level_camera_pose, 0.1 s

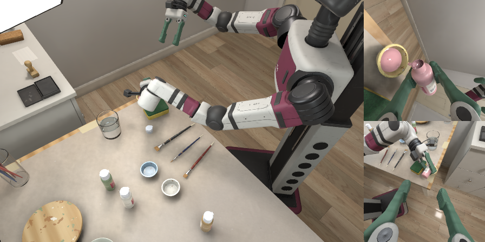R -47 608 913, -30 70 -65, -76 25 61, 62. L -134 753 803, -12 46 88, -26 -87 42, 24. Camera 819, 1 78 63, 100 -1 0
R488652478470570435424525561062 L466688451488546588474413542024

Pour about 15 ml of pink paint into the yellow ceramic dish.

L466688451488546588474413542021
